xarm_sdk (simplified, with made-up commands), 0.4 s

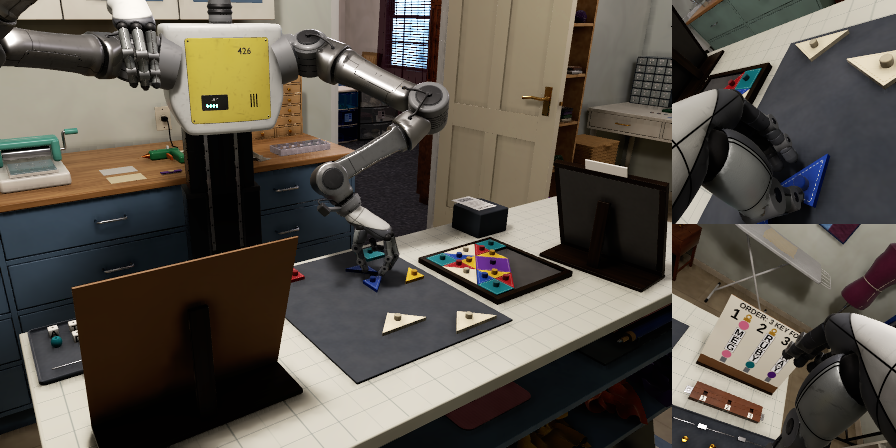R 531 -240 1318, 0 0 -100, 100 0 0, 104, tips 9 -10 133, 25 112 135, 7 113 135, -11 113 131. L 555 216 868, 1 1 -100, -57 -82 -1, 24, tips 15 -31 134, 26 -70 136, 7 -71 135, -11 -43 71. Base. Camera 1603 -327 1423, -86 37 -35, 39 92 0
right.set_servo_cartesian([531.2, -240.3, 1317.6, -179.9, -0.1, 90.0])
right.set_gripper_position(850)
right.move_thumb(8.8, -10.0, 133.1)
right.move_index(24.9, 112.2, 134.9)
right.move_middle(6.5, 112.7, 135.3)
right.move_ring(-11.4, 113.1, 131.3)
left.set_servo_cartesian([555.4, 216.2, 868.4, -179.5, -0.1, -34.9])
left.set_gripper_position(193)
left.move_thumb(15.3, -30.8, 134.2)
left.move_index(25.7, -70.4, 135.6)
left.move_middle(6.6, -70.6, 135.0)
left.move_ring(-11.0, -43.5, 71.0)
base.move(0.0, 0.0, 0.0)

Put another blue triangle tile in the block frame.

right.set_servo_cartesian([531.1, -239.7, 1317.9, -179.9, 0.0, 90.0])
left.set_servo_cartesian([554.5, 214.6, 867.1, -179.7, -0.1, -35.0])
left.set_gripper_position(196)
left.move_thumb(15.4, -30.6, 134.3)
left.move_index(25.6, -70.7, 135.6)
left.move_middle(6.6, -71.0, 135.8)
left.move_ring(-11.0, -43.7, 70.7)
